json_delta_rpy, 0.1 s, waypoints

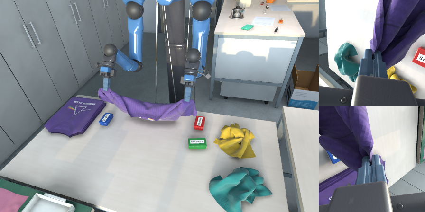R 545 -246 1051, 59 0 -80, 80 1 59, 3. L 543 234 1051, 59 0 -81, -81 -1 -59, 2. Base. Camera 1386 421 1713, -72 -30 -63, -32 94 -8

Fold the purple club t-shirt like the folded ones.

{"right": {"position": {"x": -34.2, "y": -2.5, "z": 23.6}, "rotation": {"roll": 0.1, "pitch": -4.6, "yaw": 0.0}, "grip": 0.01}, "left": {"position": {"x": -34.5, "y": 5.2, "z": 22.7}, "rotation": {"roll": 0.5, "pitch": -4.8, "yaw": -0.3}, "grip": 0.00}, "base": {"forward": -0.1, "left": 0.0, "turn_left": 0.0}}
